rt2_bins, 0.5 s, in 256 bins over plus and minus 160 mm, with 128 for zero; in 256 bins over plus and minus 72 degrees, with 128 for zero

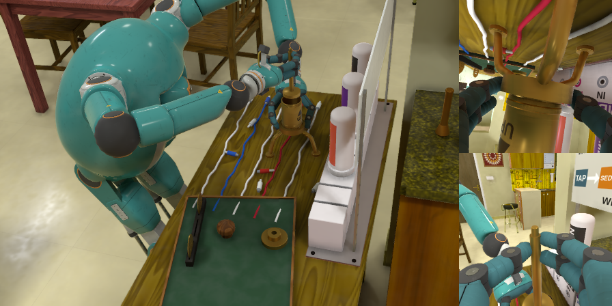R 496 10 293, 27 96 -8, 96 -26 2, 5, tips 0 -11 145, 12 11 146, -12 11 147. L 497 21 84, 27 -85 -45, 92 37 -14, 71, tips 0 42 147, 12 -40 149, -12 -51 147. Base. Camera 901 -1252 1046, -34 71 -62, 93 37 -9

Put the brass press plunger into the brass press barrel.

0 126 128 120 127 127 128 255 128 128 128 128 128 128 128 128 128 128 128 128 128 128 128 142 128 128 128 128 128 128 128 128 128 128 128 128
